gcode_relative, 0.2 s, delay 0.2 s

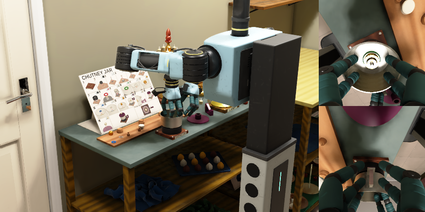R 382 -81 80, -3 44 -90, -100 -8 0, 24, tips 18 -20 131, 19 20 131, -19 20 131, -19 -20 131. L 381 3 91, 1 0 -100, 90 -43 1, 47, tips 18 31 131, 19 -32 131, -19 -32 131, -19 31 131. Base. Camera -919 1446 887, 64 -67 -36, -73 -69 -1

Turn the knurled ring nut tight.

T1 G91 G1 X0.6 Y0.0 Z-0.3 A0.0 B0.0 C0.0 S24.4
T2 G91 G1 X0.6 Y-0.1 Z-0.3 A0.0 B0.0 C0.0 S16.5
T2 M100 (thumb) -0.1 -4.1 -1.1
T2 M100 (index) 0.0 6.4 -1.7
T2 M100 (middle) 0.0 7.4 -1.7
T2 M100 (ring) 0.0 -6.2 -1.7
